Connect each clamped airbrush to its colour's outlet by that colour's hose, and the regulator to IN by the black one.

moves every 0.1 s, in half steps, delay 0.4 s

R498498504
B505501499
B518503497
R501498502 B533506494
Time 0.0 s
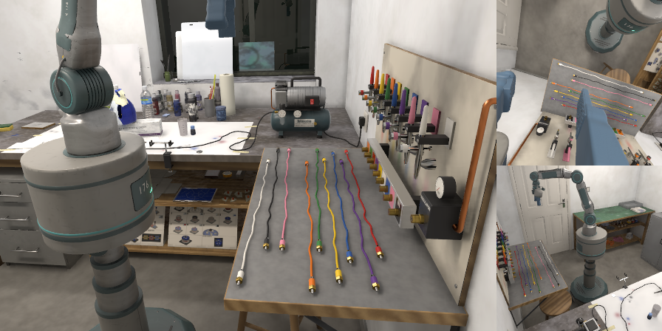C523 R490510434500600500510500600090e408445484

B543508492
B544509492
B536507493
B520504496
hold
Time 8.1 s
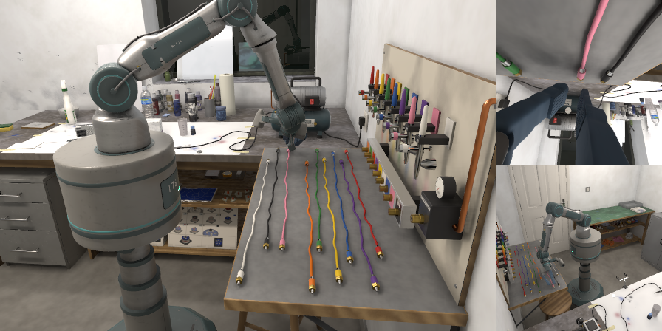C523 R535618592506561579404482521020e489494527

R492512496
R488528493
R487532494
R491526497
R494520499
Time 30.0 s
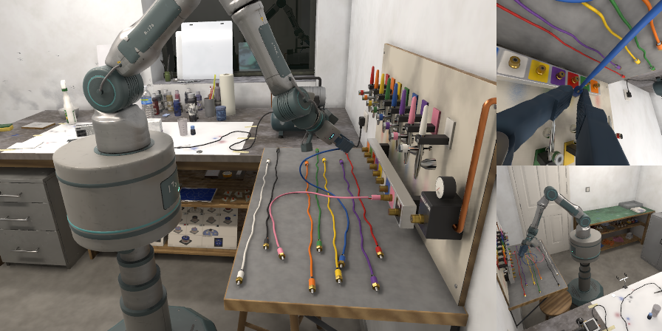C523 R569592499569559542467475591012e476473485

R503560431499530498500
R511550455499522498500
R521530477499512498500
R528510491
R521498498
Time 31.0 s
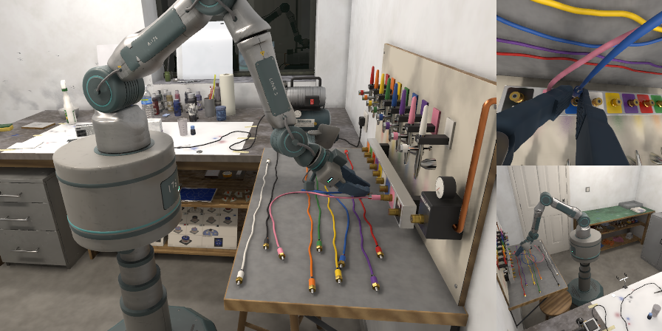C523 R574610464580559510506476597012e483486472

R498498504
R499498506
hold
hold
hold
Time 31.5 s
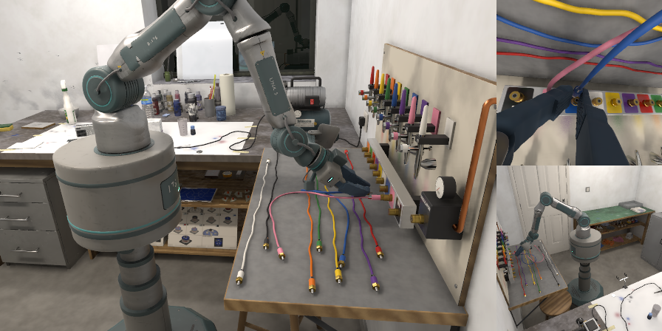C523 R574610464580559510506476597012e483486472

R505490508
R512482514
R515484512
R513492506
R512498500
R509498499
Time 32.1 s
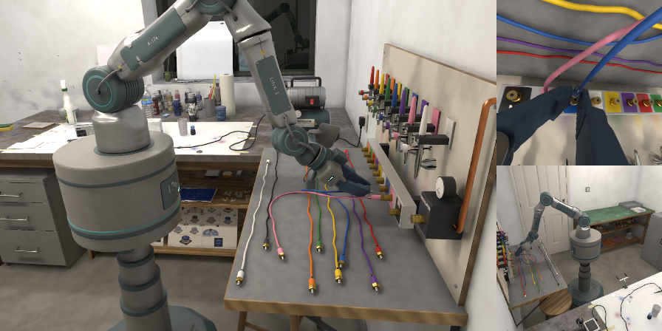C523 R575609465580559510506476597012e483486472

R509496499
R510496501500500500490
R510496501
R512496500
R516496499
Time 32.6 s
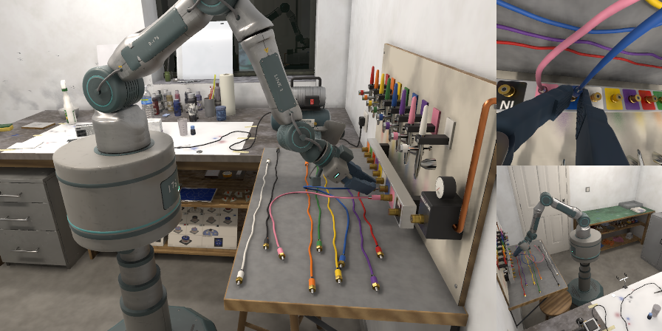C523 R578608466580559510506476597012e483486474

R521494498
R527494497
R529494497
R531496499499500496496
R529494500
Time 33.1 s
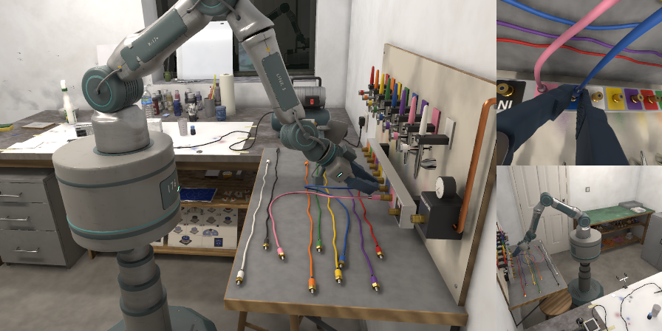C523 R580608465579560510506476597012e484486474

hold
R526494500498500494500
R518494502
R509496503498500494507
R501496504
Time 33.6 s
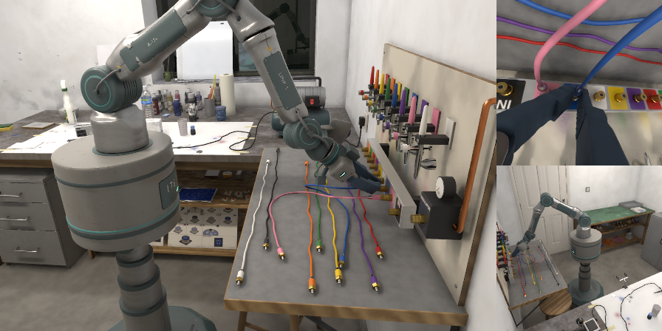C523 R581608465579561510507476597010e484487474

R491498504499500496505
R489498505501500497500
hold
hold
hold
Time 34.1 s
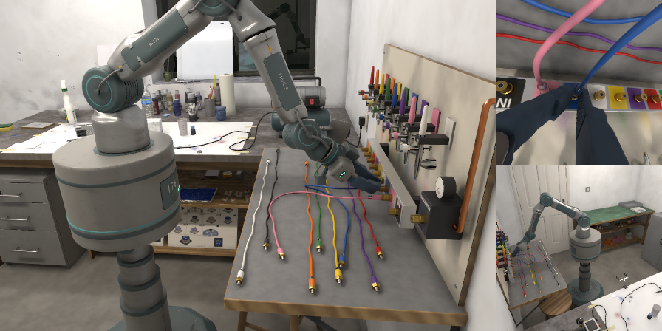C523 R581608465580560509507476597011e484487474

hold
R497496502500500500500
hold
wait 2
R498498501
hold
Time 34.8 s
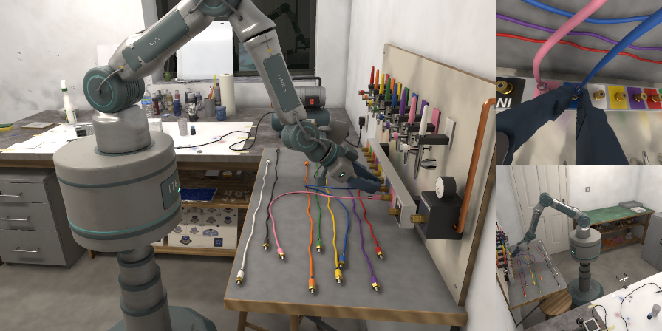C523 R581608465581558509506476597011e484487474

hold
hold
R498498501500500500510
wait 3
R493494504
R477478508
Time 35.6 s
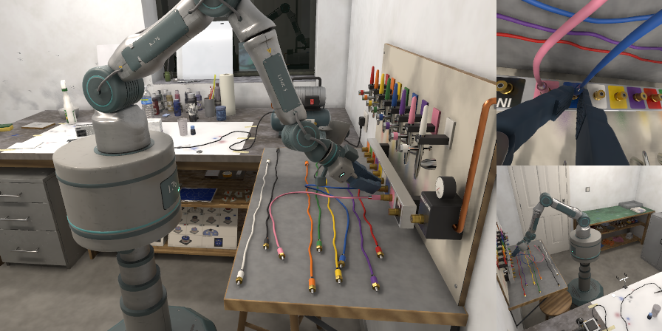C523 R581608465581558509506476597011e484487474

R458458520500498500500
R446444542500492500500
R445444570500482500500
R444456597497470499500
R440472616497460499500
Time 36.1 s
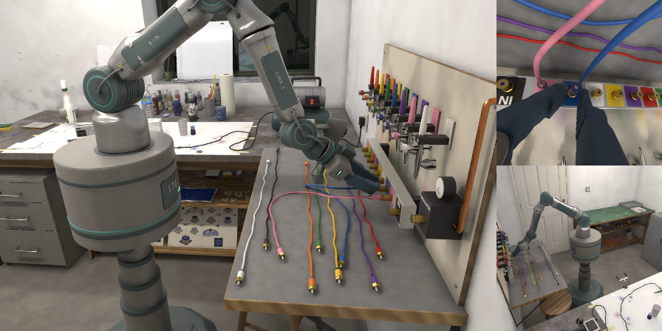C523 R579605466581558509506476597021e483485475

R438488627498452501500
R435500631498448501500
R435506631498448501500
R435506631498446501500
R434506629500446500500
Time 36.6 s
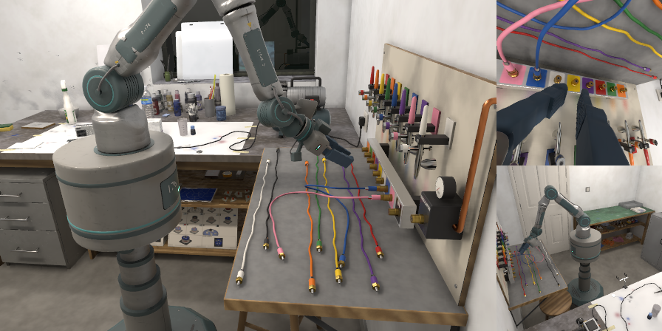C523 R564594488577558526484478596021e474472481

R433506631500446500500
R429510628499446498500
R427514625497446499500
R421520619497448499500
R415526611500450500500
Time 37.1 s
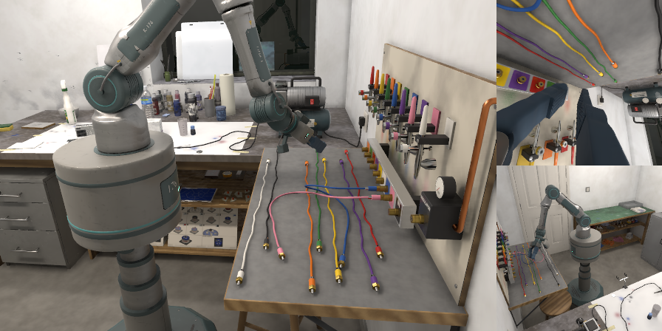C523 R548596521557559556443480580021e474470489

R406536600500452500500
R407546588500456500500
R419552570500464500500
R439554550500474500500
R466554525500482500500
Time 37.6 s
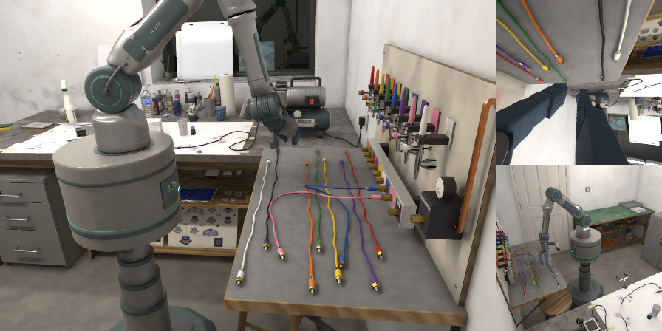C523 R528601551528560575414482547021e477472501

R486548507500490500500
R497528499
hold
R497496499
hold
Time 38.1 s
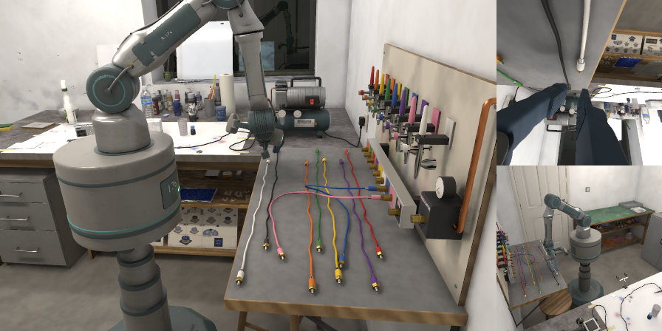C523 R513615565509561579405483525021e485482511

hold
hold
R498498497
R497498495
hold
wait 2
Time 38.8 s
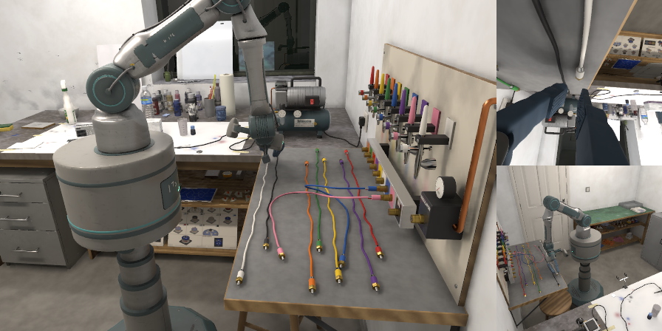C523 R513618565509561579405482524021e487485511

R488508496500498500500
R480518492500496500500
R483524492
R491522497
R489514502
R485504503
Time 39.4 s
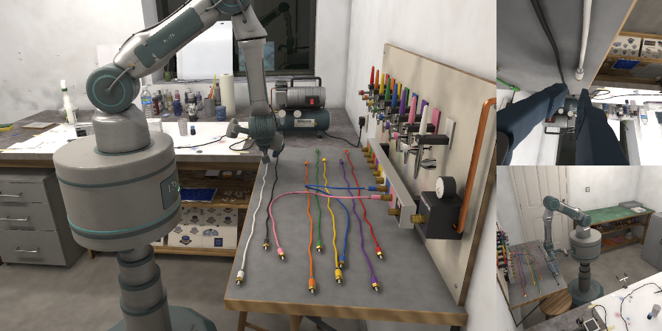C523 R512619564508561579404482524021e488486510

R481498503
R481498503
R482502502
R485508503
R488512500
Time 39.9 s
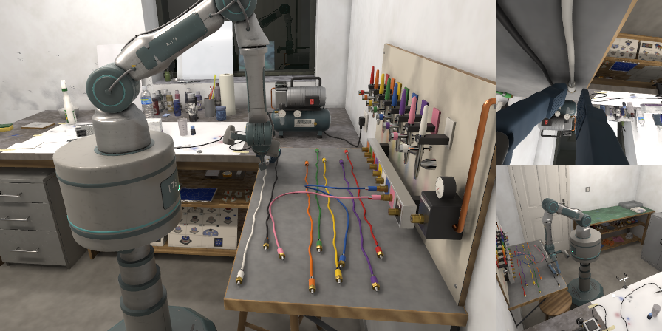C523 R509623563507561579404482522021e490490510

R494514499501498502488
R499508498503500508500
R499508498503500515500
R497508499502500513500
hold
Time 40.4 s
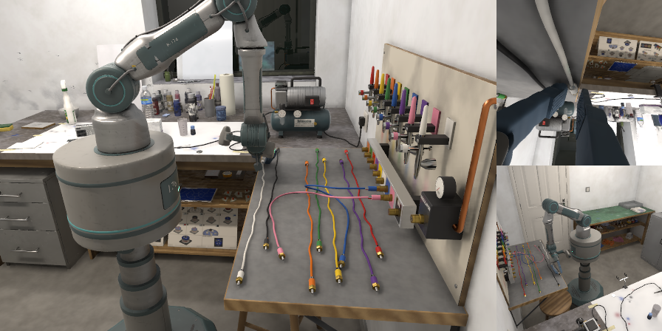C523 R505624564507561579404483522021e491491511

hold
R494506502501500504496
hold
hold
R499476496499504503500
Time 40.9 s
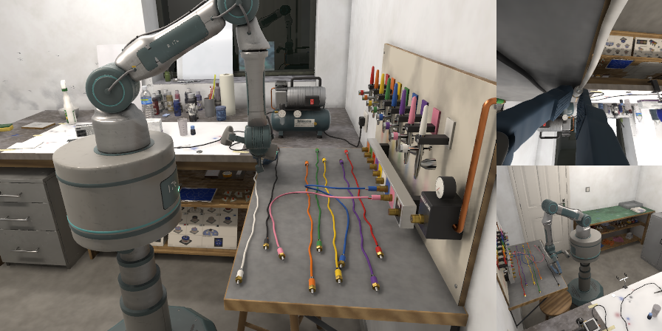C523 R506625564504560580405477521012e492492510

R507444486499510503500
R529410464500524500500
R546394443502536499500
R558388431502542499500
R561394426500544500500
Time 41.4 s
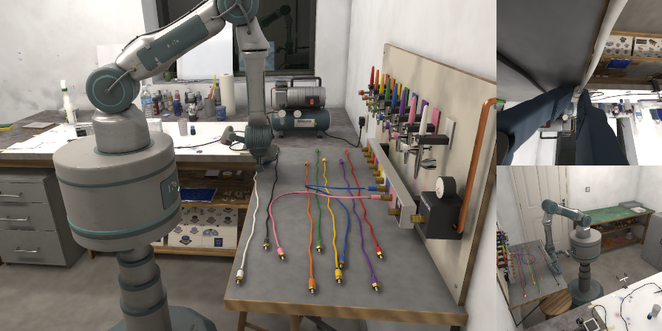C523 R506624564504560580406476522012e491491510

R568412414500548500500
R572432402501552497500
R576464390501554497500
R576492383499554498500
R577512377500552500500
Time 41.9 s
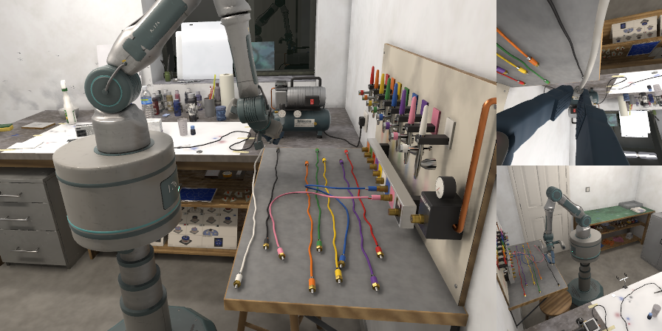C523 R518599550527560575417475550012e473468501

R576520376499550498500
R575524377499552498500
R573524378497552499500
R573528382497550499500
R575536388497548499500
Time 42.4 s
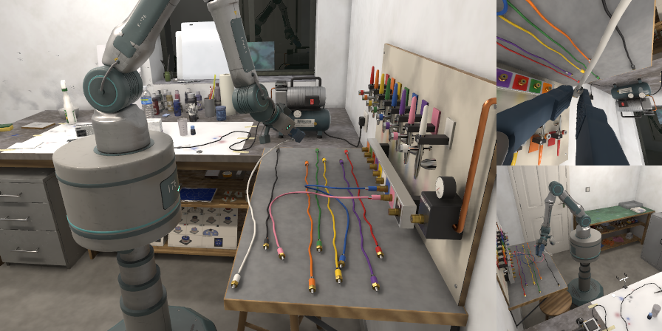C523 R538591521558560555448475582012e467463491

R577550406497544499500
R574558427497536499500
R565554450497528499500
R556540468499518498500
R545522485499510498500
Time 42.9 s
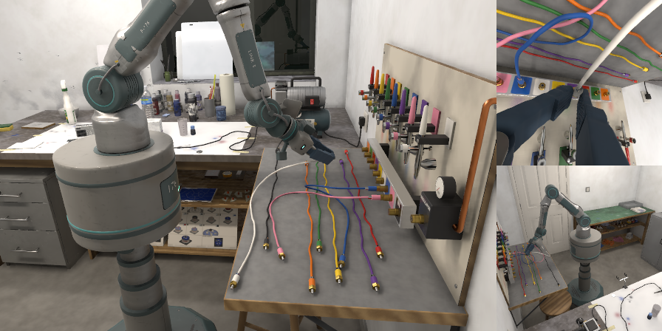C523 R558598490576560525488475596012e474471483

R536508493
R521500498
hold
R499498503
hold
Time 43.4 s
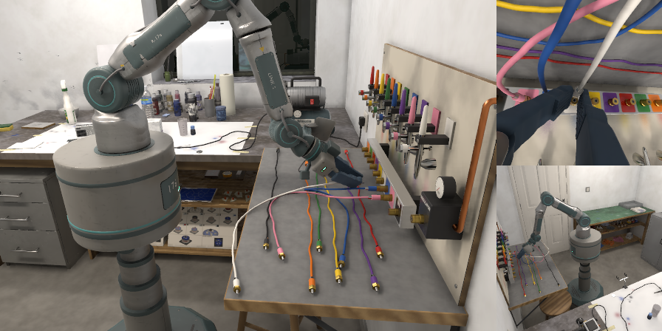C523 R574610477580559508509475597012e484484481

hold
hold
R497498502
hold
hold
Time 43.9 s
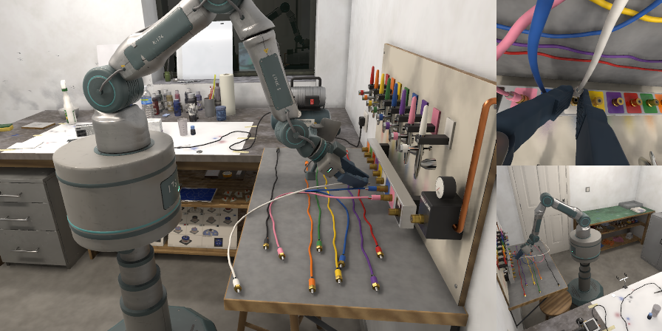C523 R577610477580559507509476597012e485485482

hold
R503490505
R510482508501500502500
R513484506
R513492501
R509498499
R509498499
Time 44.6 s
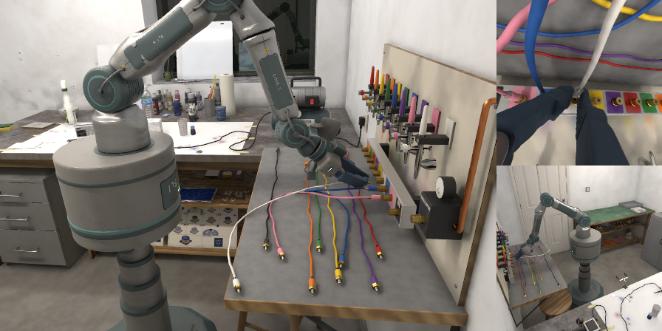C523 R577610477580559507509476597012e485485482

R509498499
R510498501499500498490
R510496501
R513494498
R516494499500500500500
